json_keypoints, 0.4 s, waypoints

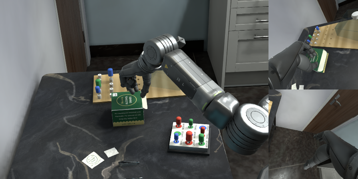R 564 -147 237, 0 0 -100, 100 0 0, 96, tips 15 -12 123, 21 106 124, 4 106 125, -13 107 122, -28 104 102. L 584 404 97, 4 -2 -100, -95 30 -4, 20, tips 15 -29 124, 24 -64 125, 7 -64 125, -10 -40 66, -21 -39 59. Camera 63 1330 796, 42 -73 -55, -88 -47 -5
{"right": {"points": [564.1, -147.3, 356.9, 506.1, -147.5, 236.9, 622.1, -147.5, 236.9], "thumb": [14.9, -12.0, 123.1], "index": [21.1, 105.6, 124.2], "middle": [4.0, 106.3, 125.3], "ring": [-12.5, 106.7, 121.6], "little": [-28.1, 104.3, 102.2]}, "left": {"points": [579.1, 406.8, 217.0, 564.6, 410.3, 96.3, 602.8, 398.5, 98.0], "thumb": [15.1, -29.3, 124.0], "index": [23.7, -64.5, 125.0], "middle": [6.6, -64.2, 125.1], "ring": [-9.6, -40.2, 65.7], "little": [-21.2, -39.1, 59.4]}}

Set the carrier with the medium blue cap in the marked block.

{"right": {"points": [565.4, -147.8, 356.1, 507.1, -147.8, 236.2, 623.1, -147.8, 235.9]}, "left": {"points": [737.8, 378.9, 208.3, 724.0, 381.0, 87.4, 763.6, 375.2, 89.4], "thumb": [15.2, -29.7, 123.7], "middle": [6.6, -64.3, 125.1], "ring": [-9.6, -40.3, 65.2], "little": [-21.0, -39.2, 59.5]}}
